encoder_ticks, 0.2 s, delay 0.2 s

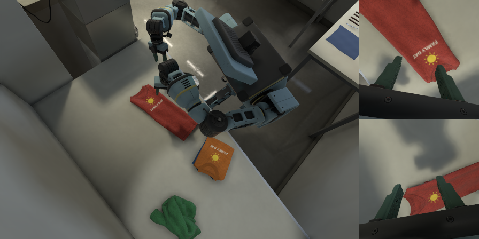R joints 96 74 -47 121 106 -95 20, 416 -318 161, -2 32 -95, -44 85 29, 60. L joints 135 0 -83 79 96 -97 -33, 498 -79 209, 8 -2 -100, 91 -40 8, 60. Torso joints 313. Base. Camera 717 409 1117, -23 -32 -92, -90 42 8
3141,2891,1509,3420,3256,964,2280,60,3580,2044,1099,2951,3137,950,1673,60,313,0,0,2048

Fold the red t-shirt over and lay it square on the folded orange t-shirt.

3296,2838,1349,3435,3251,969,2311,60,3576,2045,1097,2954,3134,953,1674,60,317,0,0,2048
